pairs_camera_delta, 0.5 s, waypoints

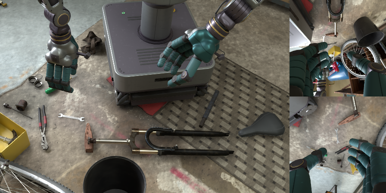R -356 -85 1460, -7 65 75, -27 72 -64, 79, tips 0 -55 232, 37 52 235, 0 52 235, -37 52 235. L 107 -92 1268, -62 61 50, 10 69 -71, 70, tips 0 50 232, 37 -48 235, 0 -48 235, -37 -47 234. Camera 1402, 7 -64 -76

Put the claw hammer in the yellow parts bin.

R: position x=+0 y=-15 z=-16 rotation rx=+0.7 ry=+0.3 rz=-0.2 grip=+1 thumb thumb_x=+0 thumb_y=-1 thumb_z=+0 index index_x=+0 index_y=+0 index_z=+0 middle middle_x=+0 middle_y=+0 middle_z=+0 ring ring_x=+0 ring_y=+0 ring_z=+0 | L: position x=+0 y=+0 z=+0 rotation rx=+0.0 ry=+0.0 rz=-0.1 grip=+1 thumb thumb_x=+0 thumb_y=+0 thumb_z=+0 index index_x=+0 index_y=+0 index_z=+0 middle middle_x=+0 middle_y=+0 middle_z=+0 ring ring_x=+0 ring_y=+0 ring_z=+0
